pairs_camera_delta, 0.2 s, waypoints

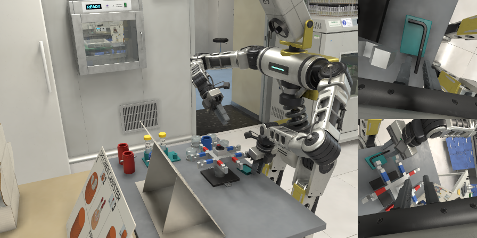R 185 4 1316, 45 81 -38, 10 -47 -88, 24. L 321 212 1356, -10 81 58, 87 -21 44, 24. Base. Camera 722, -3 -93 -36

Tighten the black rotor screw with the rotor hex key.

R: position x=-1 y=+0 z=+0 rotation rx=+0.2 ry=+0.2 rz=-0.1 | L: position x=+0 y=+2 z=+1 rotation rx=-0.1 ry=-0.7 rz=+0.1 grip=-24 | base forward=+0 left=+0 turn_left=+0.0
